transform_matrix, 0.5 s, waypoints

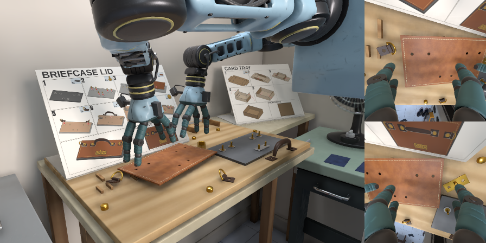R 394 157 93, -3 17 -99, 20 -97 -17, 112, tips 18 -65 131, 19 65 131, -19 65 131, -19 -65 131. L 360 327 93, 3 -14 -99, 20 -97 15, 112, tips 19 66 131, 19 -66 131, -19 -65 131, -19 66 131. Base. Camera -135 660 314, 72 -64 -26, -67 -75 -1
right matrix: 0.980 0.196 -0.031 0.394 0.198 -0.966 0.168 0.157 0.003 -0.171 -0.985 0.093; gripper: 0.112; thumb: 0.018 -0.065 0.131; index: 0.019 0.065 0.131; middle: -0.019 0.065 0.131; ring: -0.019 -0.065 0.131
left matrix: 0.980 0.196 0.031 0.360 0.198 -0.970 -0.144 0.327 0.002 0.147 -0.989 0.093; gripper: 0.112; thumb: 0.019 0.066 0.131; index: 0.019 -0.066 0.131; middle: -0.019 -0.065 0.131; ring: -0.019 0.066 0.131
base: 0.000 0.000 0.000

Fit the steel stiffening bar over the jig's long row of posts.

right matrix: 0.982 0.178 0.057 0.406 0.167 -0.972 0.163 0.122 0.085 -0.150 -0.985 0.093; gripper: 0.089; thumb: 0.018 -0.050 0.131; index: 0.019 0.051 0.131; middle: -0.019 0.049 0.131; ring: -0.019 -0.051 0.131
left middle: -0.019 -0.066 0.131
